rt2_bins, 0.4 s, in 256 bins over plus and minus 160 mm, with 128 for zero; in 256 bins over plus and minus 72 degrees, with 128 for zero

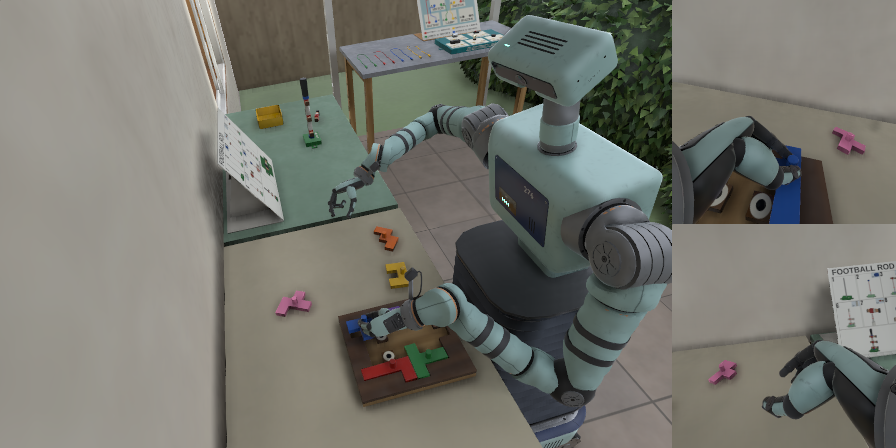R 448 -301 131, 33 69 -64, 90 -43 0, 20, tips 13 17 105, 13 62 105, 5 36 63. L 481 31 71, 35 -71 -61, -88 -47 4, 4, tips 12 -26 104, 13 -48 105, 5 -37 54. Base. Camera 606 590 848, -12 -76 -64, -97 23 -10

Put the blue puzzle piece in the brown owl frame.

0 128 128 128 128 128 128 192 128 128 128 128 128 128 128 128 128 126 128 121 127 128 129 255 128 128 128 128 128 128 128 128 128 128 128 128
